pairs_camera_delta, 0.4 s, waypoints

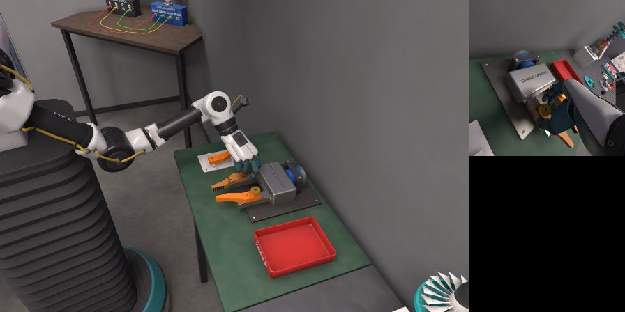R 34 43 994, -1 76 65, 73 45 -51, 33, tips 15 23 124, 24 71 125, 6 71 125, -10 40 66, -21 39 59. Base. Camera 751, 1 -76 -65

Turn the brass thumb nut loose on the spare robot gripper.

position x=+0 y=-1 z=+0 rotation rx=-1.0 ry=+34.0 rz=+29.6 grip=+1 thumb thumb_x=+0 thumb_y=+0 thumb_z=+0 middle middle_x=+0 middle_y=+0 middle_z=+0 ring ring_x=+0 ring_y=+0 ring_z=+0 little little_x=+0 little_y=+0 little_z=-1 | base forward=+0 left=+0 turn_left=+0.0
